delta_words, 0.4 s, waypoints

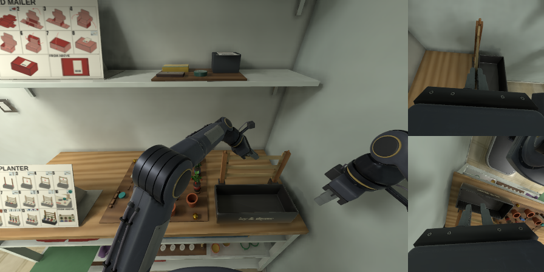R 353 387 219, -8 98 16, -90 0 -44, 21. L 232 435 448, 74 67 0, 1 0 -100, 5. Base. Camera 720, 0 59 81, 100 0 0

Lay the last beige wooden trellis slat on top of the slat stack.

L right 1 down 4 away 1 tipaway 0 close 5
